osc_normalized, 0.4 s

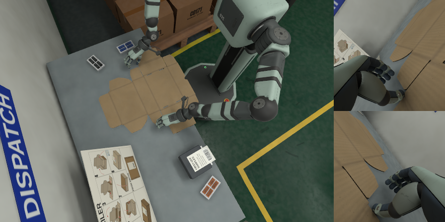R 579 -141 22, 34 6 -94, 93 17 34, 45, tips 13 11 104, 18 68 106, 4 68 105, -10 68 102. L 579 242 21, 34 -7 -94, -92 16 -35, 33, tips 13 -16 104, 17 -62 105, 4 -62 105, -10 -63 102. Base. Camera 691 459 977, -16 -26 -95, -89 45 3

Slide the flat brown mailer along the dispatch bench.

[-0.035, -0.009, 0.001, 0.000, 0.000, 0.000, -0.17, 0.000, 0.000, 0.000, 0.000, 0.000, 0.000, 0.000, 0.000, 0.000, 0.000, 0.000, 0.000, -0.038, -0.004, 0.000, 0.000, 0.000, 0.000, 0.06, 0.000, 0.000, 0.000, 0.000, 0.000, 0.000, 0.000, 0.000, 0.000, 0.000, 0.000, 0.000, 0.000, 0.000, 0.000]
